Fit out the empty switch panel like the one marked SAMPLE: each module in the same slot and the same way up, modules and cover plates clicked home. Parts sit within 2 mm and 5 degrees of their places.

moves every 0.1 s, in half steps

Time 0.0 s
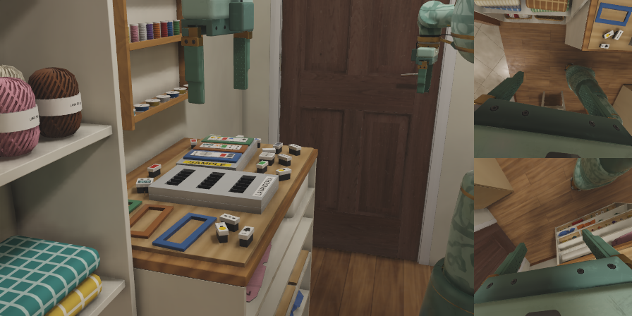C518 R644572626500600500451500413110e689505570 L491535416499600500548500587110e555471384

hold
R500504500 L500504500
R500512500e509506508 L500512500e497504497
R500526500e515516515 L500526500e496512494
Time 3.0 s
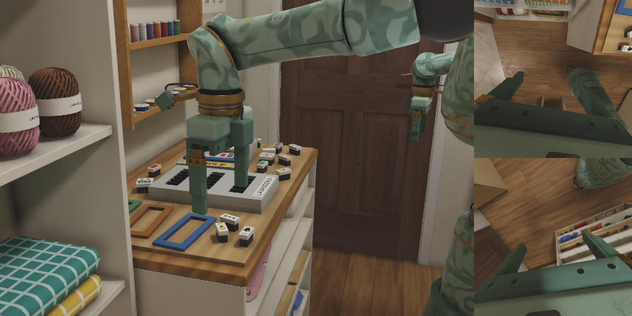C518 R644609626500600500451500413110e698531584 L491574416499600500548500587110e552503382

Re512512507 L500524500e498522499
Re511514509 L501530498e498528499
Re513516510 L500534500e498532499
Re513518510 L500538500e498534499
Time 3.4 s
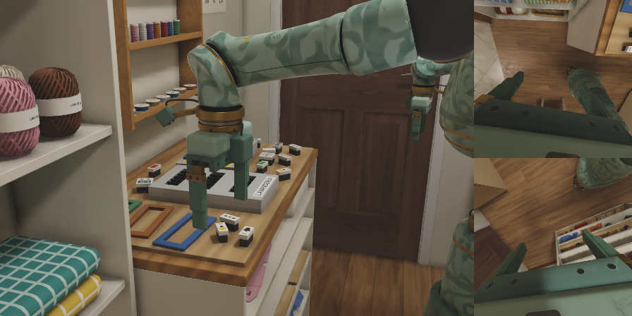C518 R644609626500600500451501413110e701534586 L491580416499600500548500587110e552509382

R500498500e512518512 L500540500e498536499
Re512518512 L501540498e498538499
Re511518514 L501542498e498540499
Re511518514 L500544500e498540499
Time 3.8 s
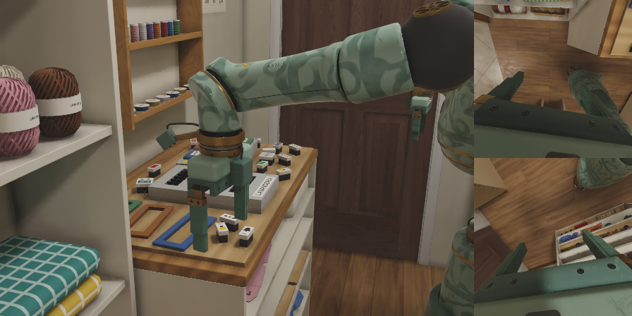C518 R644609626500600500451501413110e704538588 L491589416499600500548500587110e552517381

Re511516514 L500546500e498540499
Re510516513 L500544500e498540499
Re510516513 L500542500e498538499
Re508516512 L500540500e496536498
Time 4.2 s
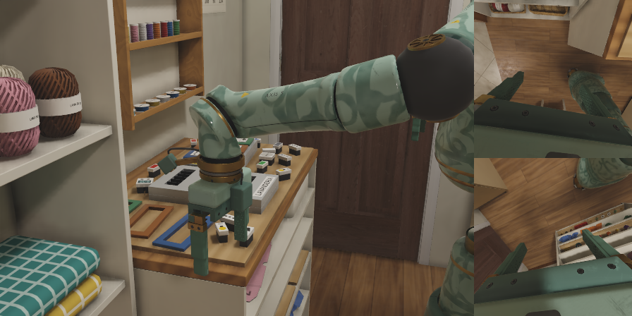C518 R644609626500600501451501413110e706541591 L491599416499600500548500587110e551525381

Re508516512 L500536500e497536497
Re506518511 L500532500e497534497
R501502498e505516509 L502530501e499528497
Re504512506 L502524501e498522499
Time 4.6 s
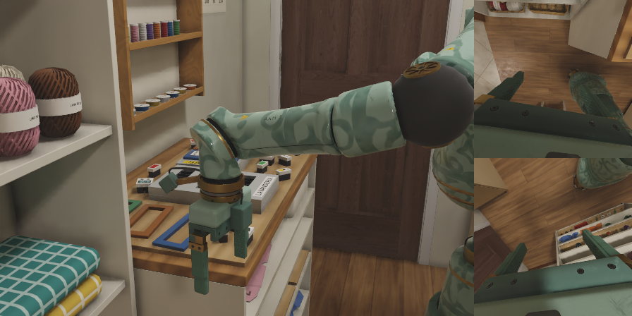C518 R644609626500600500451500413110e708545593 L491606416499600500548500587110e551532381

Re502508505 L500520500e498518499
L500516500e497514501
R500502500 L500510500
hold
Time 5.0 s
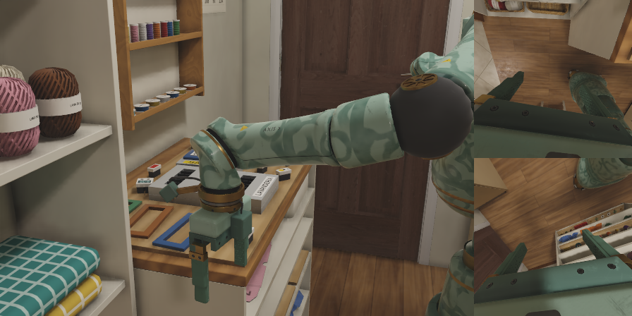C518 R644609626500600500451500413110e708546593 L491609416499600500548500587110e551535381

hold
hold
R500500500 L501500498
Re499504502 Le499502497
L500498500
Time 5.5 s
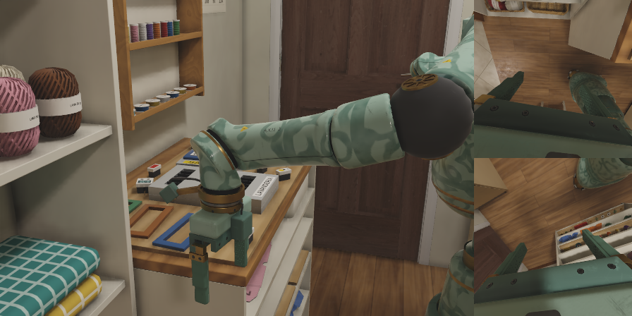C518 R644610626500600500451500413110e708546594 L491610416499600500548500588110e551535380

Re501506503 Le500504496
R500498500e501506503 Le500504496
Re503510503 Le500508496
Re503512503 Le499508493
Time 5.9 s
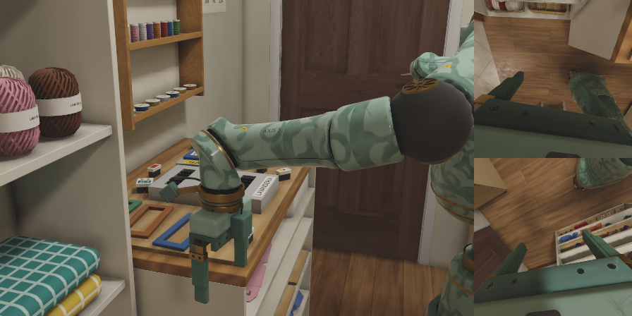C518 R644609626500600500451500413110e709548594 L491610416499600500548500587110e551536380

Re502514505 Le499510493
R500498500e502514505 Le499510493
Re503516503 L500496500e499510493
Re501520503 Le499512493
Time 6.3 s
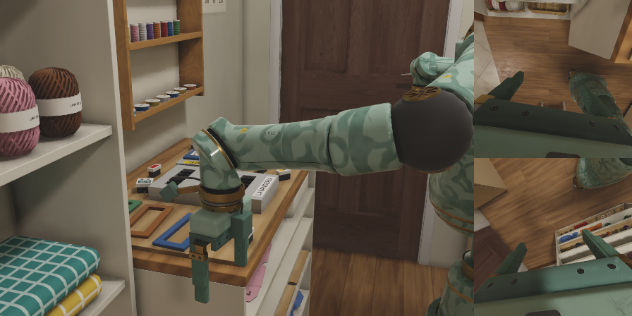C518 R644609626500600500451500413110e709551595 L491609416499600500548500587110e550538378

Re500522504 Le499514493
Re500524504 Le499514493
Re500524504 Le499514493
Re500524504 L498498499e498514495
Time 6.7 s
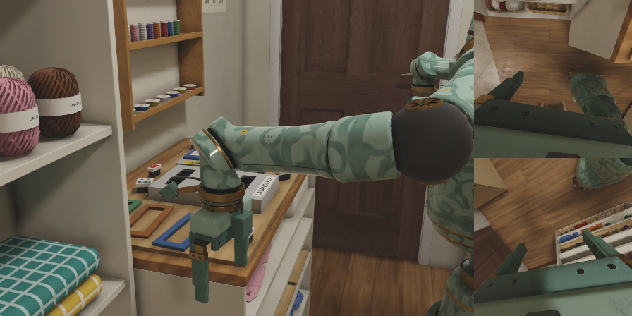C518 R644609626500600500451500413110e710556595 L491609416499600500548500587110e550541377

Re500526504 Le500514496
Re498526506 Le500514496
Re498526506 Le500514496
Re498526506 Le500514496
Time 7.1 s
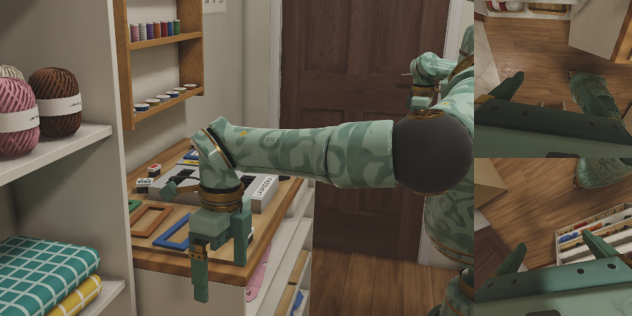C518 R644609626500600500451500413110e709562596 L491609416499600500548500587110e550544376

R502500501e498526506 Le502514496
R502500501498498499500e496526505 Le500514496
Re496524505 Le501510498
Re496520505 Le500510500
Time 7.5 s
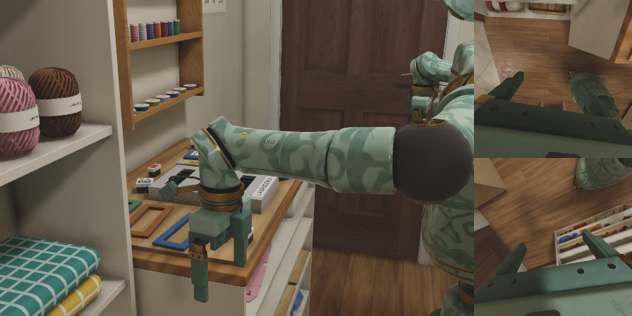C518 R644609626500600500452500413110e709567597 L491609416499600500548500587110e550546375

Re498518506 Le500510500
Re496522505 Le502510501
Re496524505 L500502500e502512501
R500500500e496522505 Le504512502
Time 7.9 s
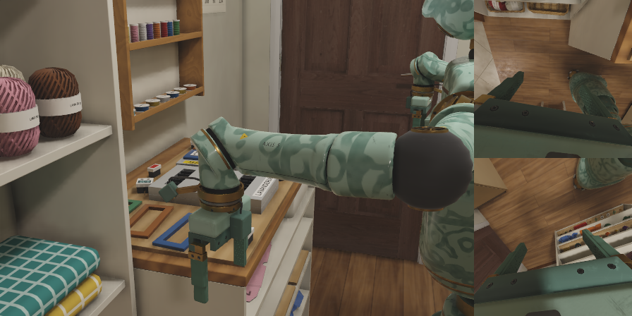C518 R644609626500600500452500413110e708572598 L491609416499600500548500587110e550549375

R501502498501500498500e494522504 Le503512503
Re494522504 Le503510503
Re494520504 Le503510503
Re495516502 L501500498e505510504
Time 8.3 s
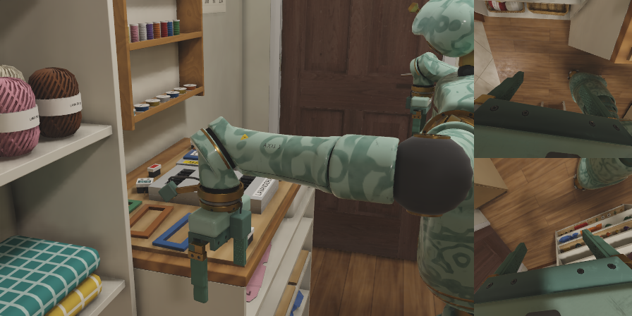C518 R644609626500600500451500413110e707576599 L491609416499600500548500587110e551551376

Re495514502 Le502508505
Re495512502 Le502506505
hold
R502502501e497508501 L500502500e501506503
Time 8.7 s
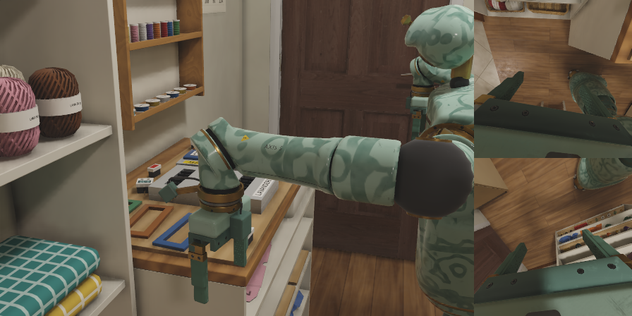C518 R644609626500600500451500413110e706579599 L491609416499600500549500587110e552552377

Le501504503
R500504500
hold
hold
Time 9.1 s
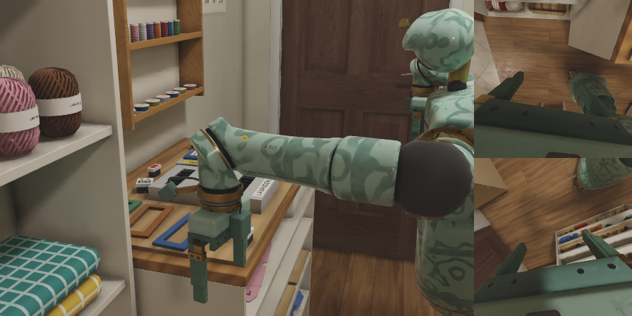C518 R644609626500600500451500413110e706580599 L491609416499600500549500587110e552552377

R500500500
hold
hold
hold
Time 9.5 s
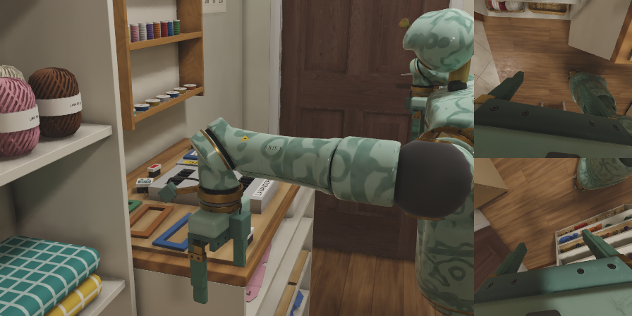C518 R644609626500600500451500413110e706580599 L491610416499600500549500587110e552552377

Le499514497
Le497536492
Le495544491
Le494542493
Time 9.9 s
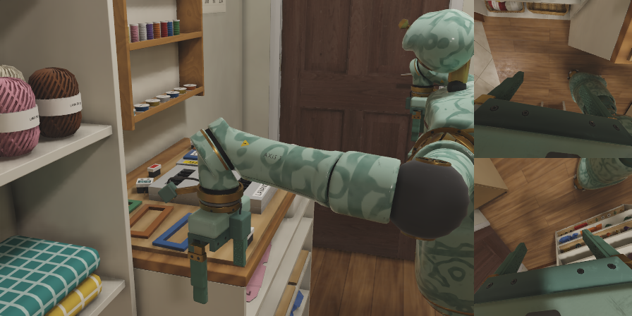C518 R644609626500600500451500413110e706580599 L491610416499600500549500587110e551558376

Le493536497
Le492534499
Le494528499
L500498500e496524498
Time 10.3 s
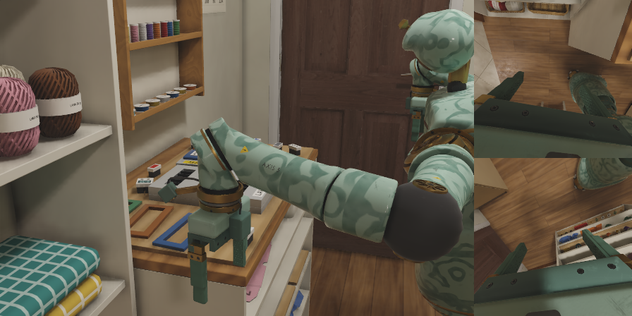C518 R644610626500600500451500413110e706580599 L491610416499600500548500588110e550565376

Le496524498
hold
Le496518498
hold
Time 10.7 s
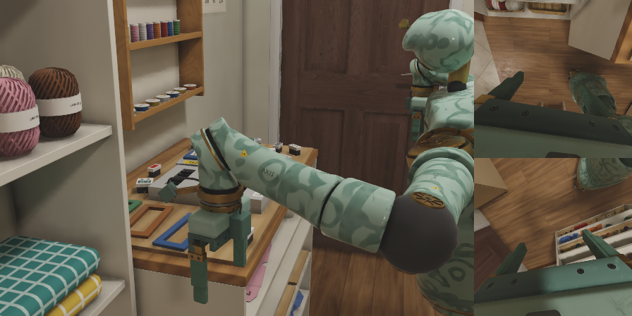C518 R644610626500600500451500413110e706580599 L491610416499600500548500588110e549569376

hold
hold
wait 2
B503498502
B507494504
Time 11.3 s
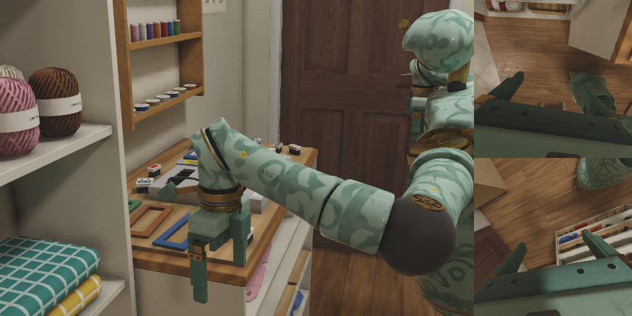C518 R643609627500600500452500413110e705580600 L491610416499600500548500588110e549569376

B512491507
B517488510
B521485513
B524482515
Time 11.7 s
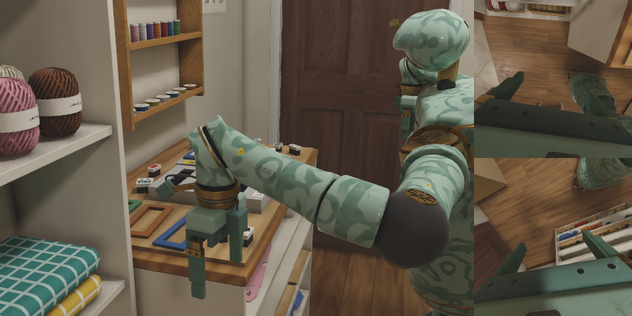C518 R636609634500600500454500411110e699580609 L489610419499600500546500589110e549569381

B527479516
B530477517
B532477518
B532476519
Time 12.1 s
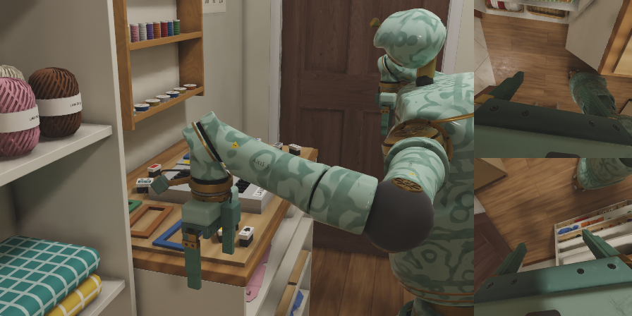C518 R622610648500600500458500409110e686580626 L486610426499600500541500591110e547569391

B533476520
B533476520
B532477519
B530477518
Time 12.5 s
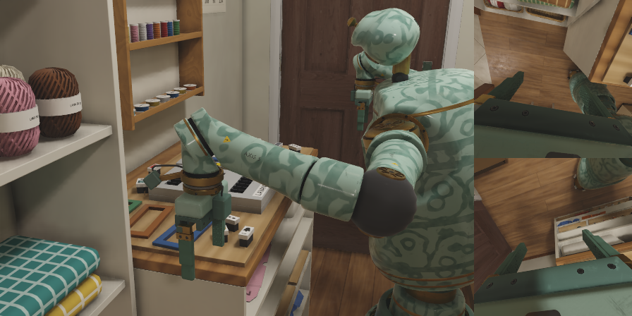C518 R605610662500600500464500407110e671580644 L483610433500600500536500593110e546569401

B528479516
B524482515
B521484513
L501500498 B517487510
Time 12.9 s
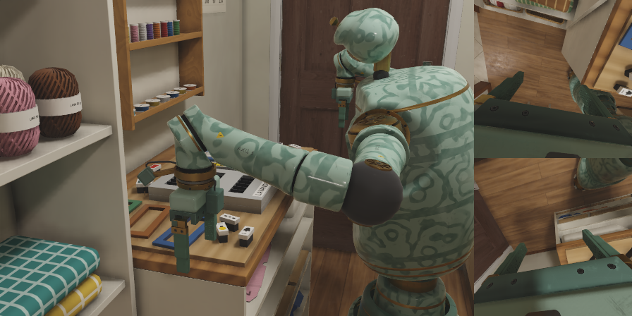C518 R592610673501600500468500405110e658580657 L480610438500600500532500595110e544569409

B513490507
B508494505
hold
hold
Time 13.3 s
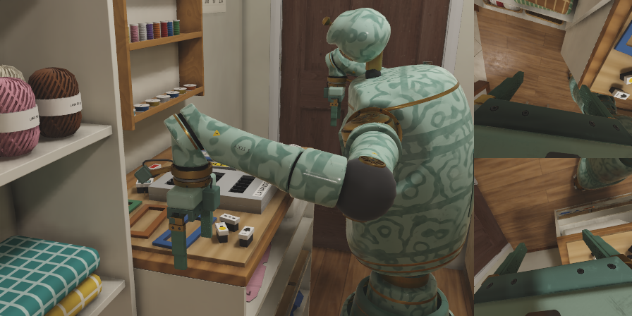C518 R587610677501600500470500405110e653580662 L478610440500600500530500595110e543569412

hold
hold
hold
hold
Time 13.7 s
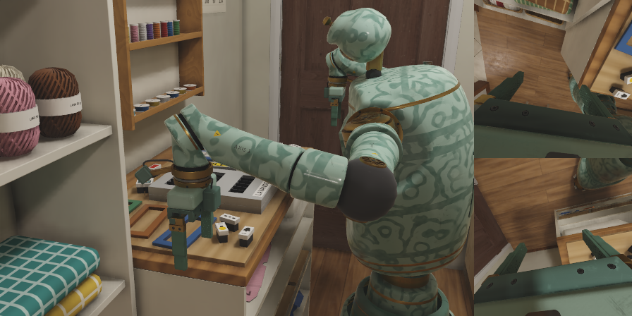C518 R587610676500600500470500405110e654580662 L478610440500600500530500595110e543569412

Re503492499
hold
hold
hold
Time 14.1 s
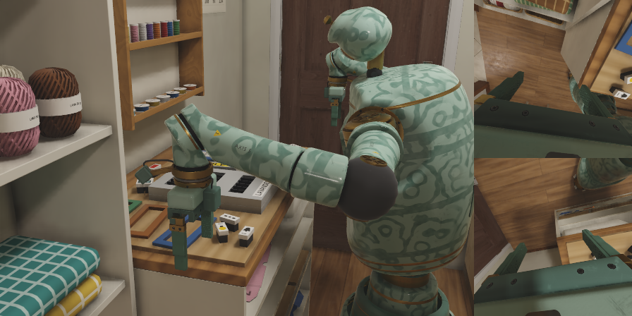C518 R588610676500600500469500405110e654579662 L479610440500600500530500595110e544569412

hold
hold
hold
Re503488497
hold
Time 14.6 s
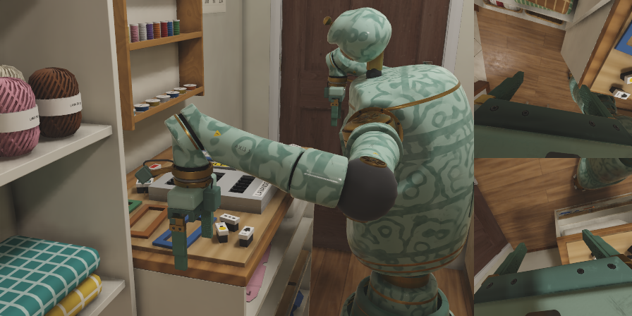C518 R588610676501600500469500405110e654578662 L479610440500600500530500595110e543569412

hold
hold
hold
hold
hold
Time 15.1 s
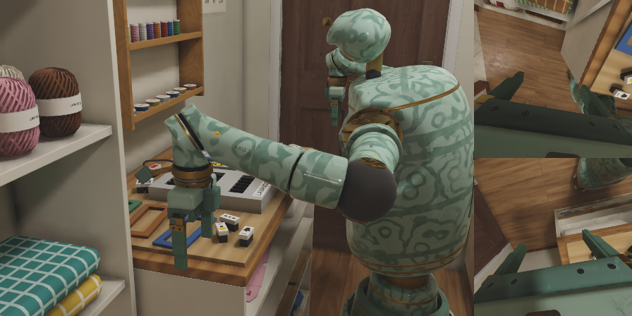C518 R588610676500600500469500405110e654578661 L479610440500600500530500595110e543570412

hold
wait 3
L503498519500494500480
L508498543500488500460
L512496573500482500500
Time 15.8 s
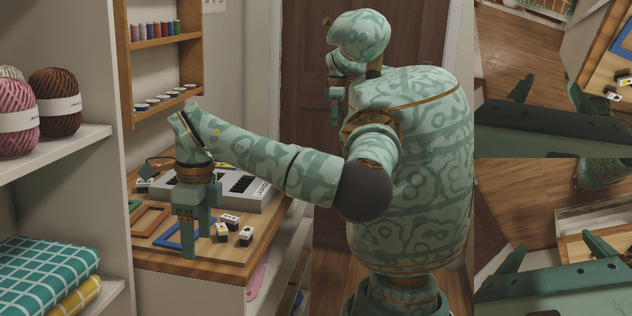C518 R587610676500600500469500405110e654578661 L479609446499600500525500597070e542570412

L514496598500474500479
L517500616500468500500
L519506626500466500500
L520510631501464498500
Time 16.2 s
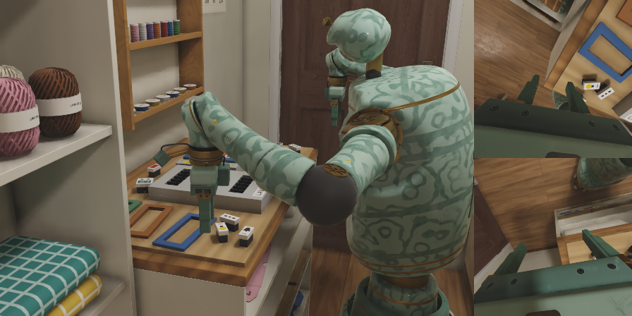C518 R588610676500600500469500405110e654577661 L483610471499600499502501600053e531574417

L520514631503464499500e417518551
L519516617502468501500
L516516599500474500500
L512514568501482498500
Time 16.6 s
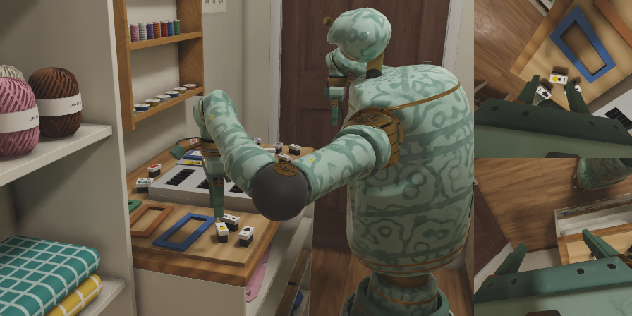C518 R588610676500600500469500405110e654577661 L487614494500600499481501598053e514577428

L506508542503488499500
L504502517502494501500
L502500505
hold
hold
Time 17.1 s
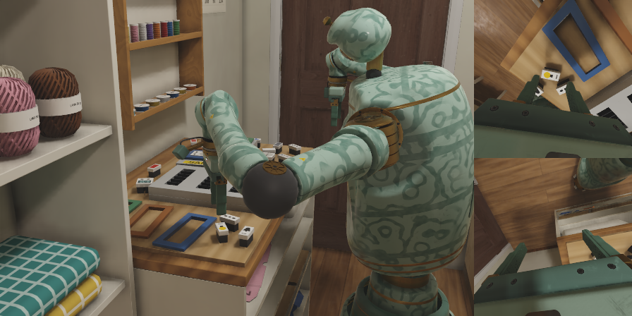C518 R587610676500600500470500405110e654577661 L487614497500600500477500597053e511577432

L506516496500498500500
L511536494
L511544496
L505542498
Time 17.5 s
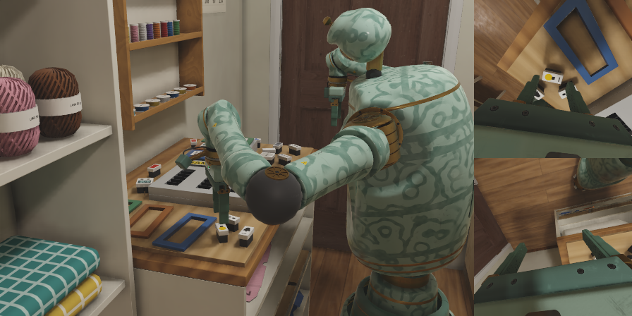C518 R588610676500600500469500405110e654577661 L488620497500600500476500597053e512580430

L503536499
L501528498
L500516500
L500508500500500500460
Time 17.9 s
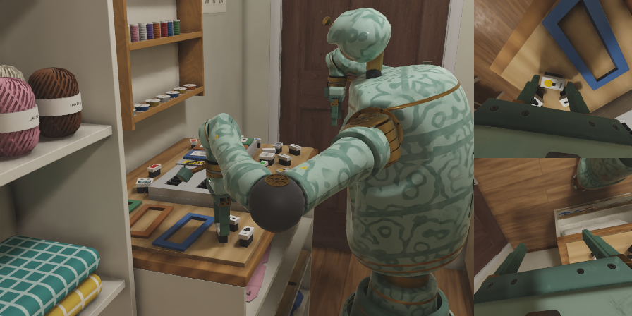C518 R587610676500600500469500405110e654577661 L489627497500600500476500597053e513583430

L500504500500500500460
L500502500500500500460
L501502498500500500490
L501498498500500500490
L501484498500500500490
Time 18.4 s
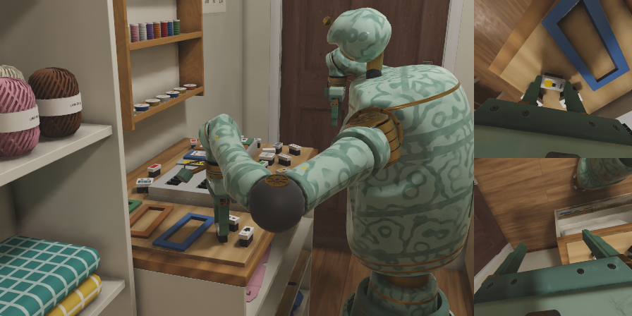C518 R588610676500600500469500405110e654577661 L488627497500600500476500597043e513583430

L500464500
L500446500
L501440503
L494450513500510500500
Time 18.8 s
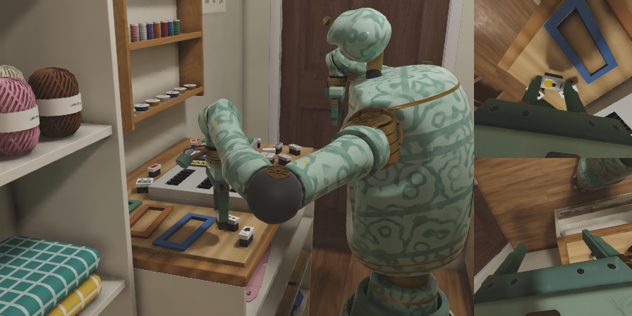C518 R587610676500600500469500405110e654577661 L489617497500600500476500597043e512578431

L487466525501526498500
L474478545501544498500e458508547
L465484561500560500500e448512565
L459488574500572500500e446504575
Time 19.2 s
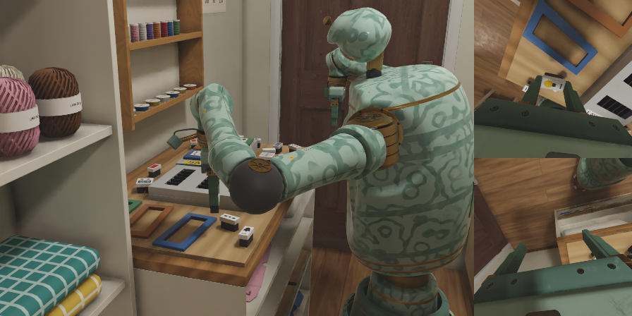C518 R588610676500600500469500405110e654577661 L484612505501600500506500600043e504578440

L456490581502578501500e449494576
L453494582501580503500e454496580
L453496582501582503500e460498581
L453498582502582501500e466496583
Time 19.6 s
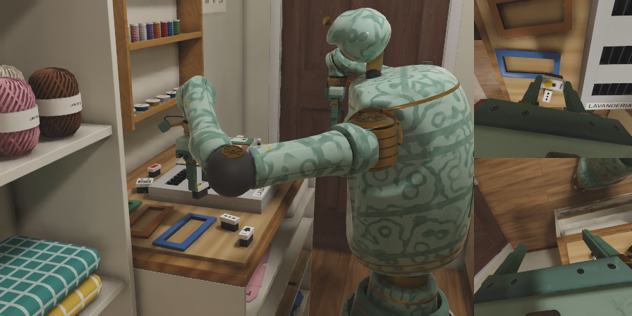C518 R587610676500600500470500405110e654577661 L474610522501600500560500580043e494577457

L454500580502582501500e472500584
L453502582501580503500e477508588
L453504582501580503500e482508591
L453506582502582501500e489512596
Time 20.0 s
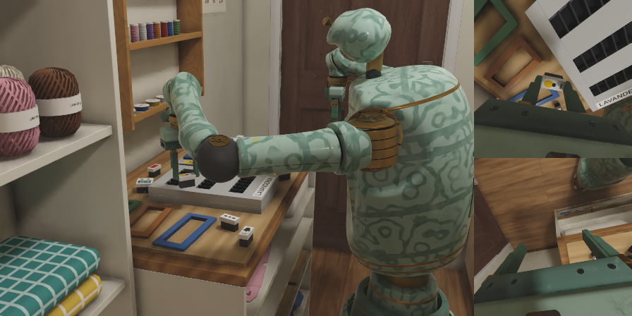C518 R587610676500600500470500405110e654577661 L464611540501600499594499533043e489578476

L454506580502580501500e496508594
L460508572501572503500e500512590
L465508561503562503500e505514579
L475506542501544503500
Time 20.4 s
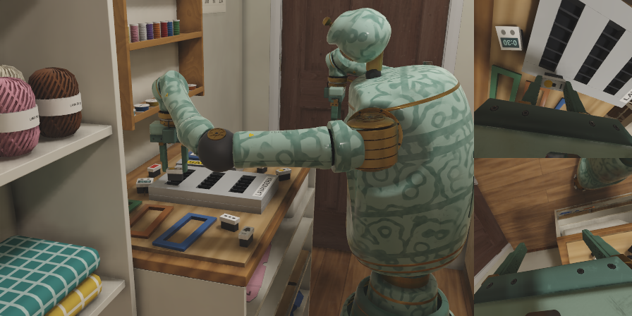C518 R587610676500600500470500405110e654577661 L456612555501600500598499481043e489580495

L485502524501526503500
L493500510501512503500
L497500503
hold
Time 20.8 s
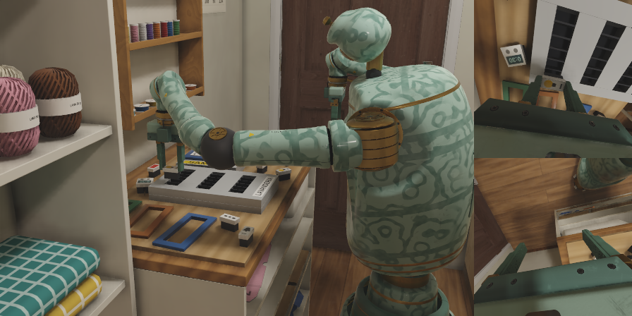C518 R587610676500600500470500405110e654577661 L453613559500600500595500469043e489580500

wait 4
L501498498
hold
L501498498
hold
hold
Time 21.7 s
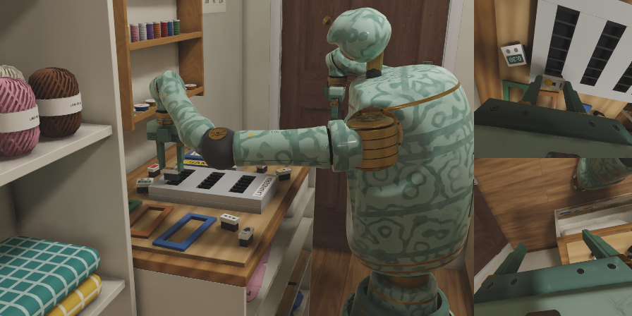C518 R587610676500600500469500405110e654577661 L453612558500600500595500469043e489580500

L501504503
L500510504
L500516504
L502516501
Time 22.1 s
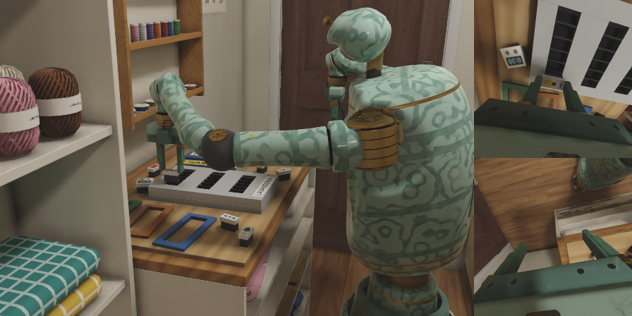C518 R587610676500600500469500405110e654577661 L453614559500600500595500469043e490582501

L501516498
L501516498
L502522501
L502526501
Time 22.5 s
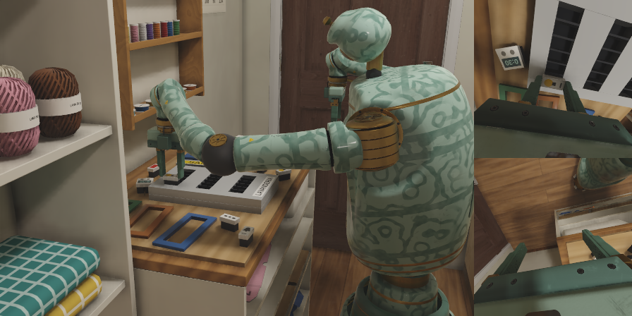C518 R588610676500600500470500405110e654577661 L453618559500600500595500469043e490584500

L502532501
L502532501
L502534501
L502532501
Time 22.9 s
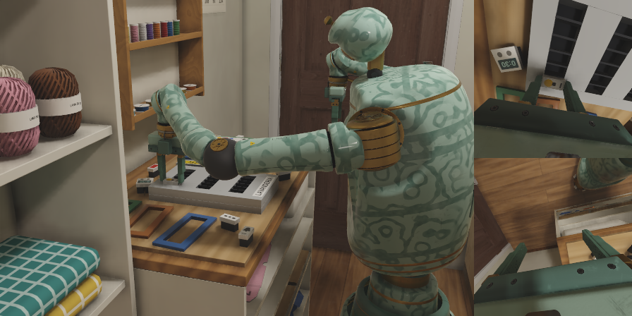C518 R588609676500600500470500405110e654577661 L453621559499600500595501469043e490587500

L502534501
L502530501
L502518501
L502506501
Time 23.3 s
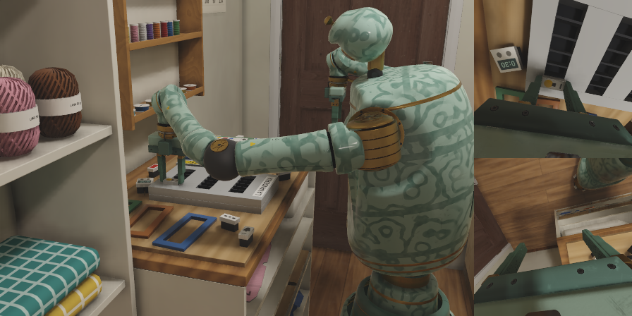C518 R588610676500600500470500405110e654577661 L453621559499600500595501469043e490587500

L502504501
hold
hold
hold
L502500501
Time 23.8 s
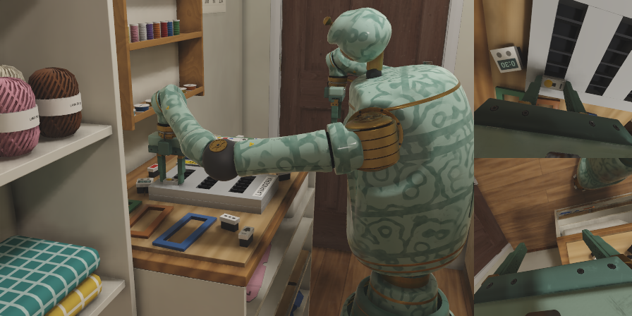C518 R588610676500600500469500405110e654577661 L453621559499600500595501469043e490587500

L502498501499500497510
hold
hold
L500498500500500500500
